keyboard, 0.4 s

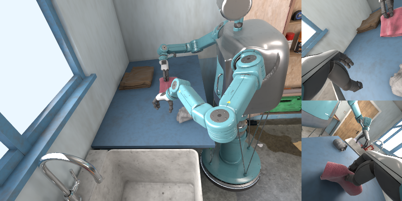R 1 677 1098, -2 97 -26, -9 -26 -96, 4, tips 15 32 124, 22 50 126, 3 52 127. L -37 647 749, -7 100 5, 84 9 -54, 60, tips 15 -10 124, 21 -84 126, 4 -84 125. Base. Camera 1634, -11 61 79, 99 17 0

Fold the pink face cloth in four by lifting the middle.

R> d3 f20 w27 k5 x4 thumb 0 2 0
